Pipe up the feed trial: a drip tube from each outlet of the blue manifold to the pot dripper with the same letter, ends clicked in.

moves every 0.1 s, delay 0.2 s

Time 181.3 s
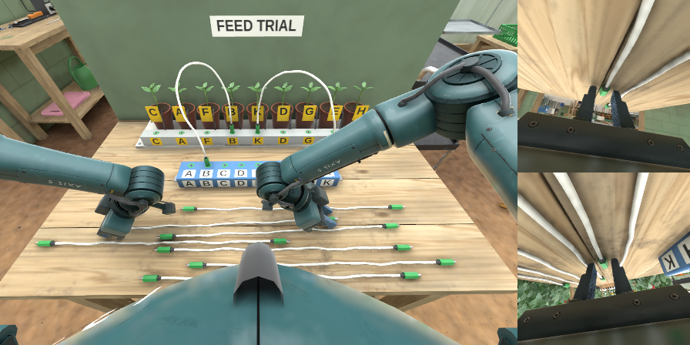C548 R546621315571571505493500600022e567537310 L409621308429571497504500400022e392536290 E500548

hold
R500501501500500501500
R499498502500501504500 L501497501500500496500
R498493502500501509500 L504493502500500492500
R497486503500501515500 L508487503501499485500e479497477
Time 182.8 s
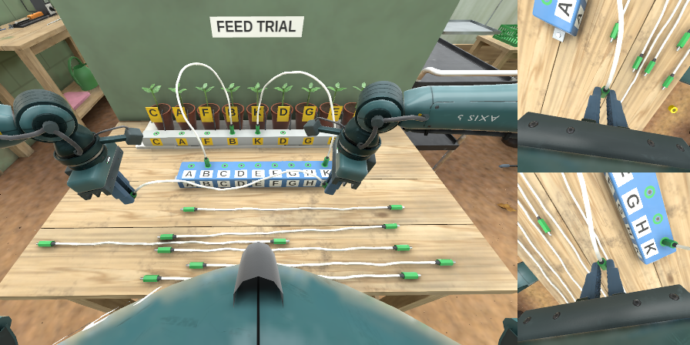C548 R541599324484598509531496595012e616531284 L433599318518598506525502403011e371535260 E500548

R489481516510526517500e510499486 L536486513507485482500e500499499
R486481519510528513500 L538489514507484485500
R484481521510530510500 L540491516507484487500
R481481523510531507500 L542494518507483489500
R481482524510532506500 L542494518508482491500
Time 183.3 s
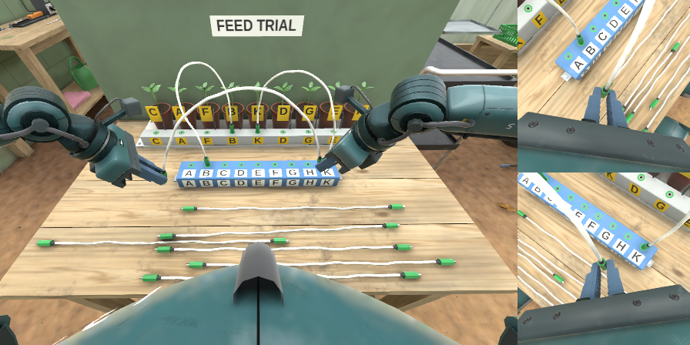C548 R535588333469586540574496567012e619530280 L453592325542586528552502415011e372534262 E500548

R482482524510532506500 L542494518508482491500
R482482525510532506500 L540495518507482491500
R483487530508530505500e458494532 L536498519506484492500
R484492535507526504500e456497529 L531501521505485493500
R487500542505521502500e460502524 L524506522503487495500
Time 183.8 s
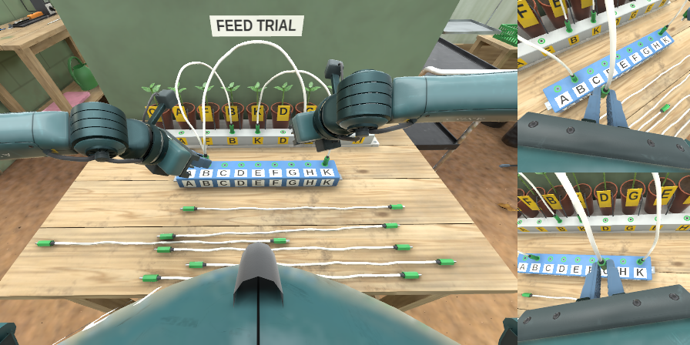C548 R525579348492574567599498514012e602528296 L475590335542574552577501436011e382536279 E500548

R489507547503517502500e462506520 L518510522502490498500
R493516547501512501500 L513513522501493499500
R496522545500508500500 L510515519500495499500e517506516
R500528540500504500500e486510505 L509516517e514506512
R504531536e486520506 L508516515
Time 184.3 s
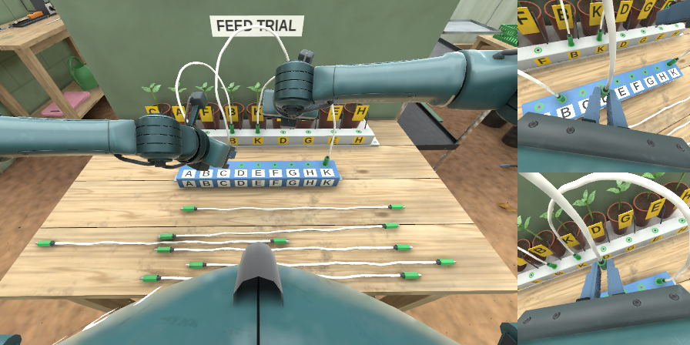C548 R519585372511571570599500485012e582532306 L485596347536571561587499450011e394541292 E500548

R505530530e489523505 L506515512
R505527524500500500500 L505512510
R504519518 L504509506
R503513511 L502505504
R502506505 L501502502
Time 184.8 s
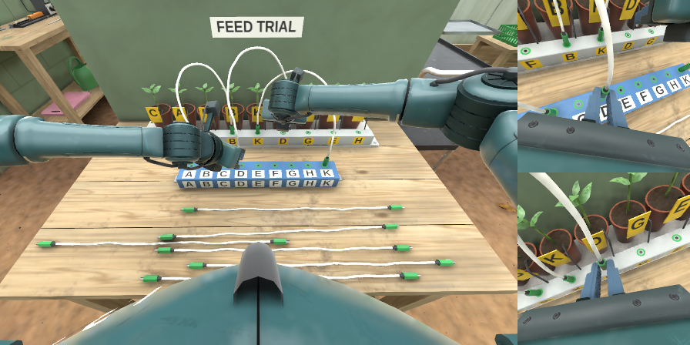C548 R521599386512571570599500483012e576540308 L488603353536571561587499451011e399544295 E500548

hold
L500500500
hold
R500500500
hold
